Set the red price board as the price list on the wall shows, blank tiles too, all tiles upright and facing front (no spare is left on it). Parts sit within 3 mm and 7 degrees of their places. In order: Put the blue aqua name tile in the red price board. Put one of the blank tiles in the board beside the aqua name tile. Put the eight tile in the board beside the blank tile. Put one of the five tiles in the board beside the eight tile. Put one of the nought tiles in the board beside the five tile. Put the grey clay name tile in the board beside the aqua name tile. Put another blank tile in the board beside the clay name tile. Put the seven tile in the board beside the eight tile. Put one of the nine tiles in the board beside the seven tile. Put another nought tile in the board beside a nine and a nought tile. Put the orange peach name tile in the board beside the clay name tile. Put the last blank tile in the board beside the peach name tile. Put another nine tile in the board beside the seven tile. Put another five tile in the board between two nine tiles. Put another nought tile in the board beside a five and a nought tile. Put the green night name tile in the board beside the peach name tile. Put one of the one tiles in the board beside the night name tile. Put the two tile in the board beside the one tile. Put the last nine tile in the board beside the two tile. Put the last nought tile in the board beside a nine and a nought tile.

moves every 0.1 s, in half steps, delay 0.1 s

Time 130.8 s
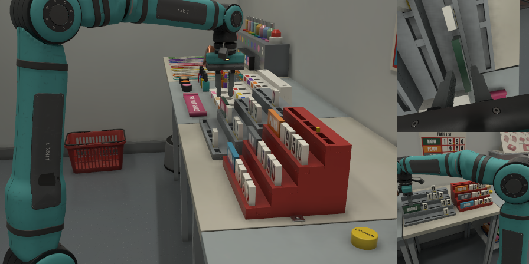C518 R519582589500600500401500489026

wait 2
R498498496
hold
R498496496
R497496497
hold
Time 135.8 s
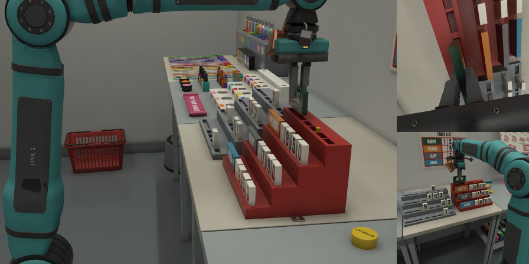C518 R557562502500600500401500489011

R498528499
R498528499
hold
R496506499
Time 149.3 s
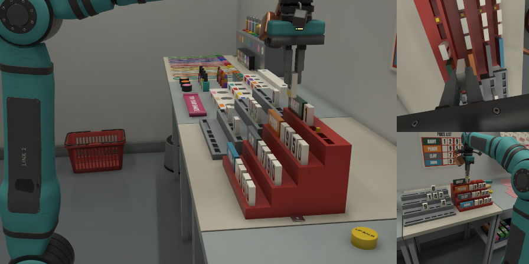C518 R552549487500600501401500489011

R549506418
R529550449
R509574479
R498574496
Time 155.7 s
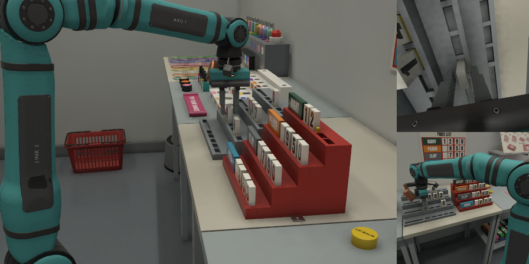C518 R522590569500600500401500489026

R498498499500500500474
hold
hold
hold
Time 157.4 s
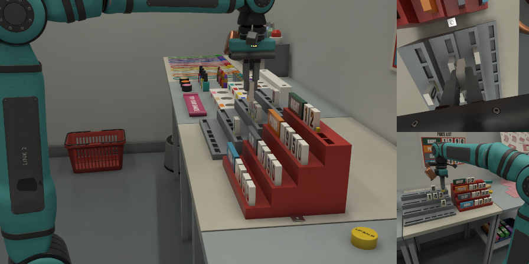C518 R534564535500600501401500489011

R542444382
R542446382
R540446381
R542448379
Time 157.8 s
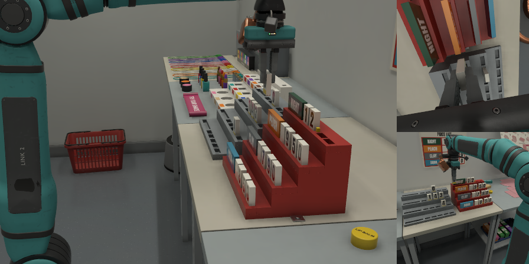C518 R542555514500600501401500489011

R543450378
R543456378
R544466376
R543478375
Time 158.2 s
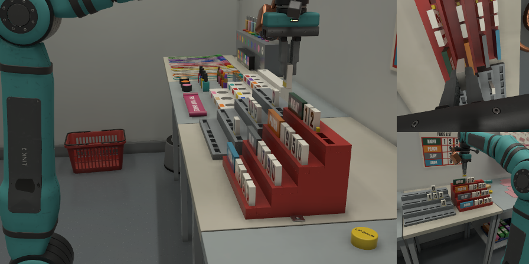C518 R550546493500600501401500489011

R544500376
R541526384
R533558408
R522582438
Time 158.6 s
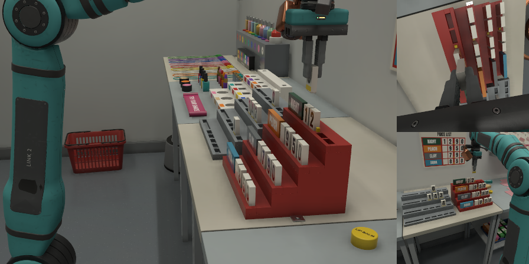C518 R558545471500600501401500489011

R511584468
R503568487
R498540496
hold
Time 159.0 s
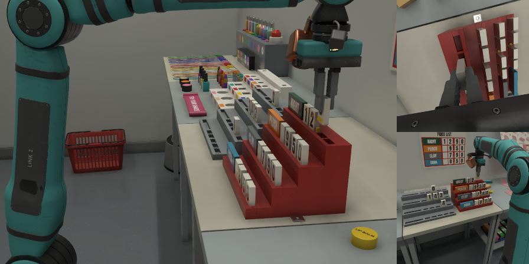C518 R562559463500600500401499489011

hold
hold
R500510500
R499524502
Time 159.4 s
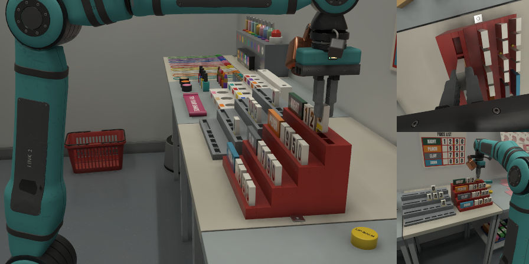C518 R561562463500600500401500489011

R499532502
R499528502
R497516500
hold
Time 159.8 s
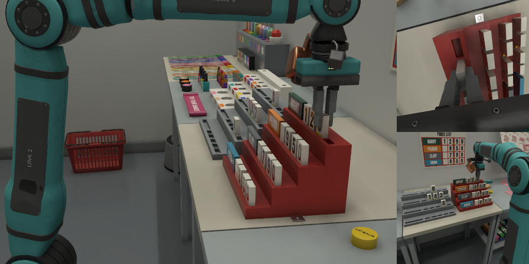C518 R562567463500600500401500489011

hold
R498498499
hold
R498498499500500500515
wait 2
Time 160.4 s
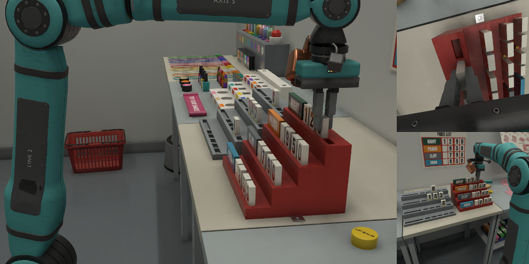C518 R562568463500600500401500489014

hold
R499494502
R497472503
R498448509
R495430532
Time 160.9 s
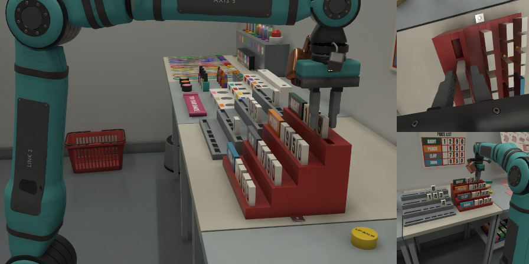C518 R562567463500600500401500489026

R492428563
R488444594
R487464614
R487486624
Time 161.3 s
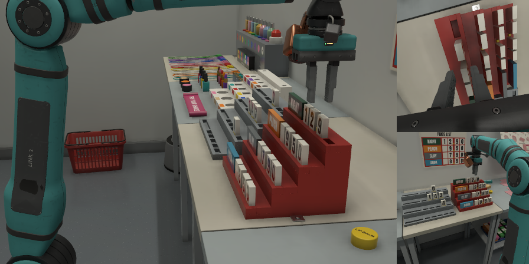C518 R561555472500600500401500489026

R487498626
R485506627
R486510625
R486514625
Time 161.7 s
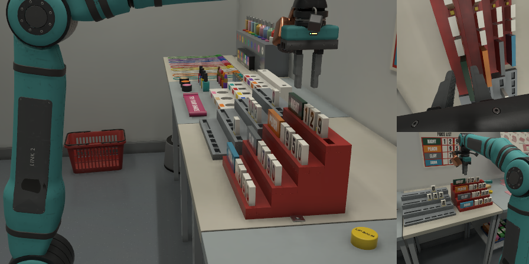C518 R558554495500600499401500489026

R487518626
R487520626
R487522626
R487522624
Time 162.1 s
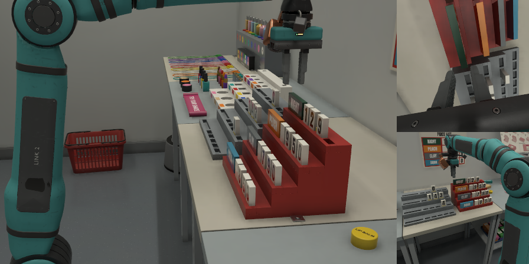C518 R556557517500600499401500489026

R485522622
R485522617
R487524608
R490526585
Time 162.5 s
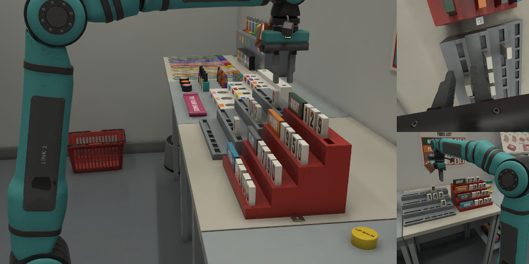C518 R554561539500600499401500489026

R492524561
R495514532
R497506513
hold
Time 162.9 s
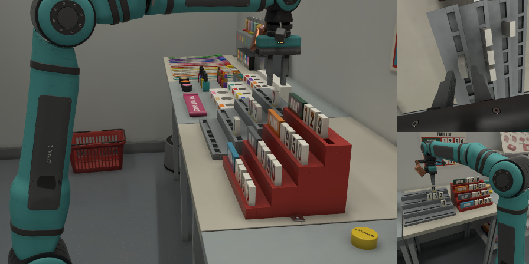C518 R553565552500600499401500489026

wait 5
R497496497
hold
hold
R497522497
R497544497
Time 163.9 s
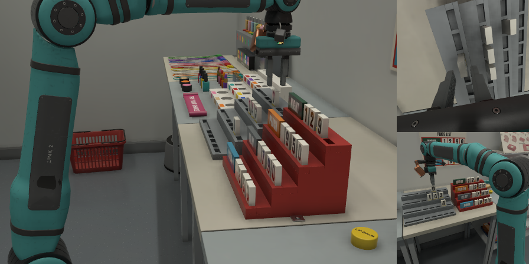C518 R553566552500600500401500489026

R498552499
R498538499
R498518499
R497506497
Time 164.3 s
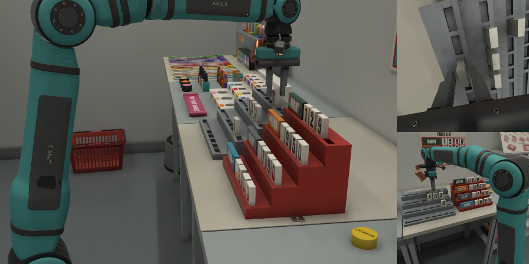C518 R553573552499600500401499489026

hold
R497496497501500498474
R498496499
hold
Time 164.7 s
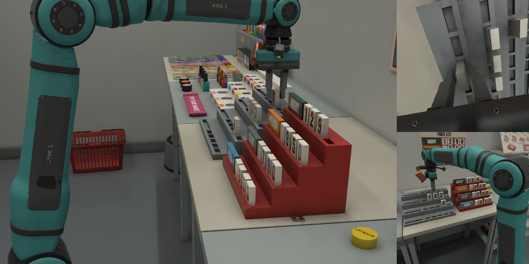C518 R553575552500600500401500489020

hold
R498494499
R497472497
R498444493
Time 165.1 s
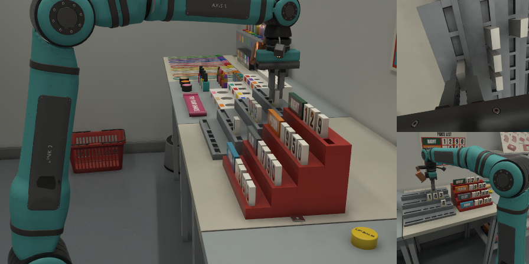C518 R553574552500600500401500489011

R499418473
R502406450
R506412420
R507424400
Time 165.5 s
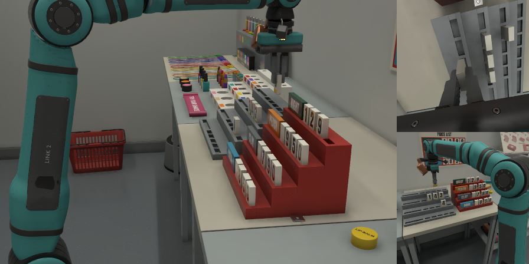C518 R553561547500600500401500489011

R508440383
R507454374
R510464371
R509472368
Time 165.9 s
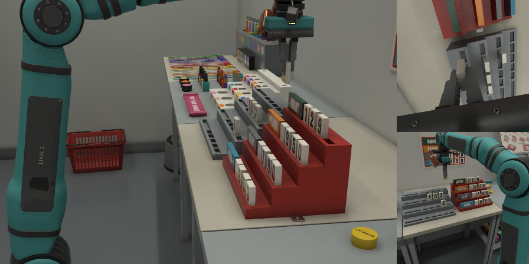C518 R555551526500600501401500489011

R511476367
R509480365
R511484367
R511486367
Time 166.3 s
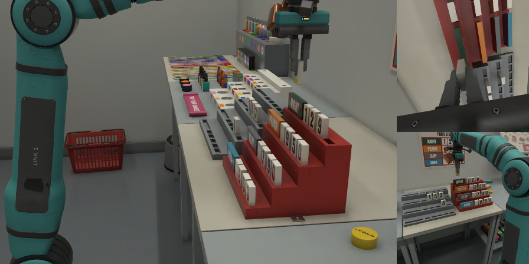C518 R558547503500600501401500489011

R511486367
R511486367
R511486367
R511488367
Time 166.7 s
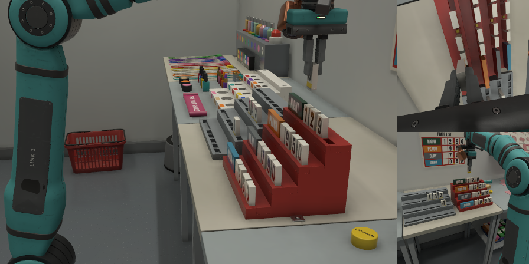C518 R560544480500600501401500489011

R508502370
R508522380
R507558415
R504584454
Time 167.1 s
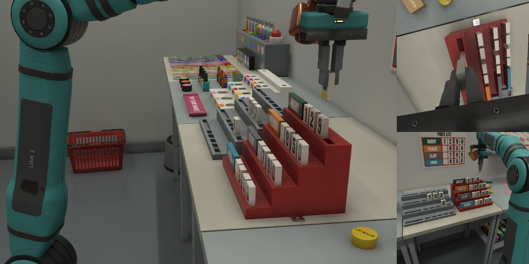C518 R562546457500600501401500489011

R500586484
R497570497
R499540502
R499518502
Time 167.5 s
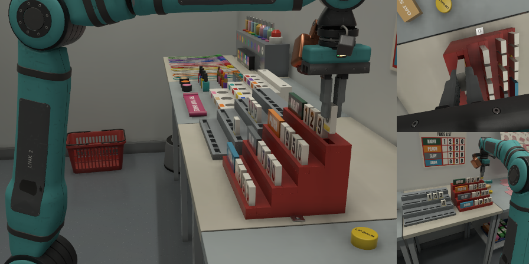C518 R562560454500600500401500489011

hold
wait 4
R499498502
R500498503
hold
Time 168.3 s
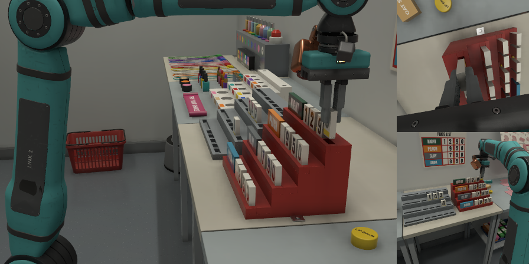C518 R562562454500600500401500489011

R499496502
hold
hold
hold
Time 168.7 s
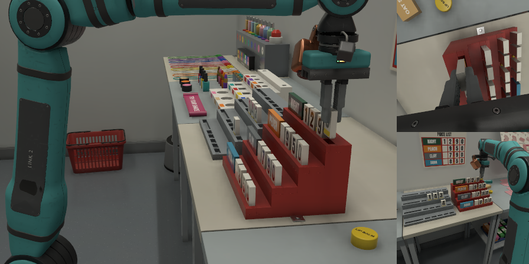C518 R563561454500600500401500489011

R497512500
R497524500
R498532499
R498528499
R497518500
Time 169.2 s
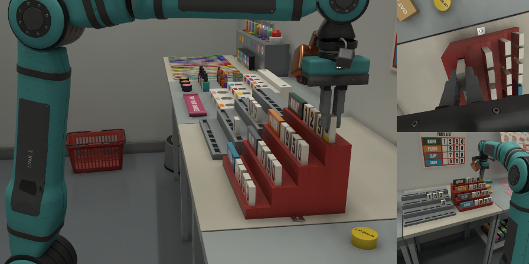C518 R563565454500600500401500489011

hold
hold
hold
hold
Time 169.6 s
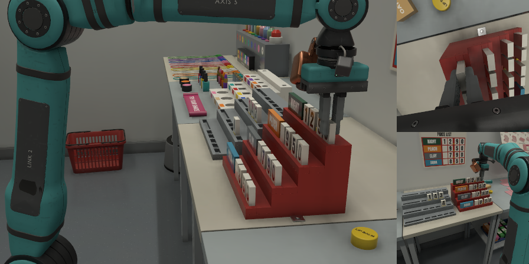C518 R562568454500600500401500489011

R498498499500500500515
hold
hold
hold
R499486502
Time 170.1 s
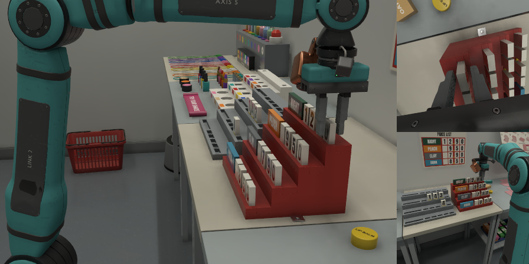C518 R563568454500600500401500489026

R499462502
R487436503
R471418504
R444422509
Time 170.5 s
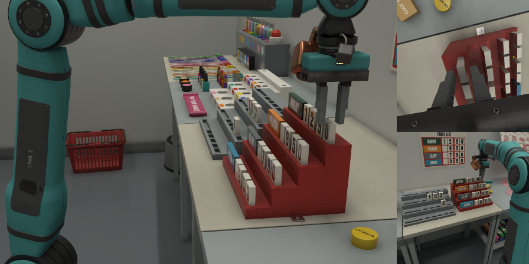C518 R562561454500600500401500489026

R416436514
R392456518500500500532
R381470522
R383478521
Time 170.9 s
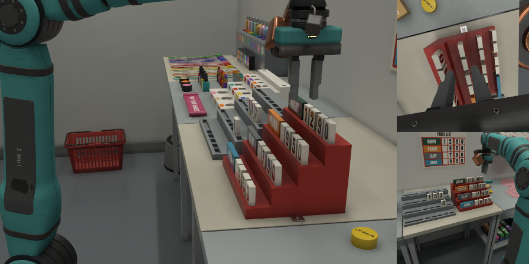C518 R547550456500600500401500489038

R388484520
R404490517
R422492514
R447494508
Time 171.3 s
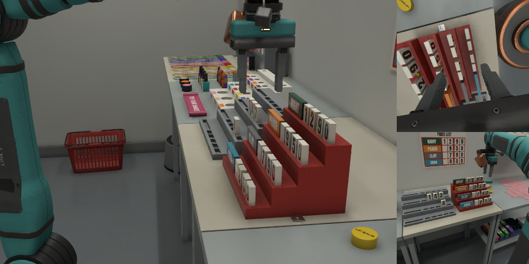C518 R528548460500600500401500489058

R471496504
hold
hold
hold
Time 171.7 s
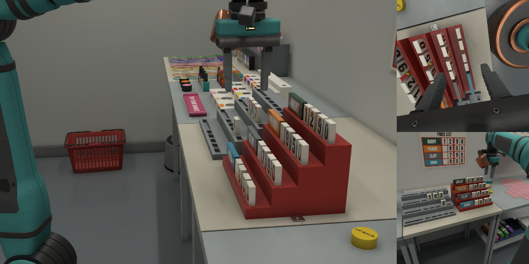C518 R523548460500600500401500489058

hold
hold
hold
hold
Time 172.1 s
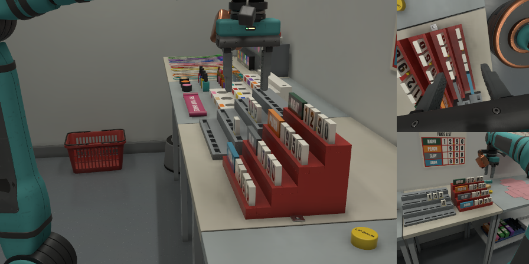C518 R523548460500600500401500489058

hold
hold
hold
hold
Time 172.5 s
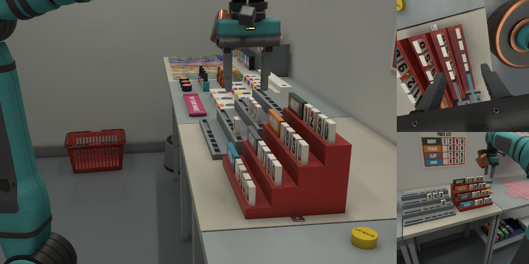C518 R523548460500600500401500489058

done
